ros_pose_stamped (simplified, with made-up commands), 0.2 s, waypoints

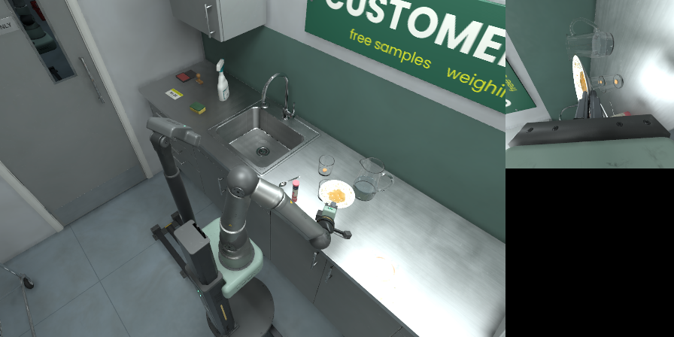R 413 -205 216, 87 37 -33, -29 -15 -94, 2. Base. Camera -287 -560 1276, 42 52 -75, 75 -66 -4
pose: {position: {x: 0.4132, y: -0.2055, z: 0.2161}, orientation: {x: -0.686, y: 0.442, z: -0.325, w: 0.478}}
gripper: {position: 0.0024}
base: {forward: 0.0000, left: 0.0000, turn_left: 0.000}

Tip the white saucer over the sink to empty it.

pose: {position: {x: 0.4330, y: -0.1316, z: 0.2199}, orientation: {x: -0.702, y: 0.410, z: -0.306, w: 0.495}}
gripper: {position: 0.0000}
base: {forward: 0.0000, left: -0.0002, turn_left: 0.000}
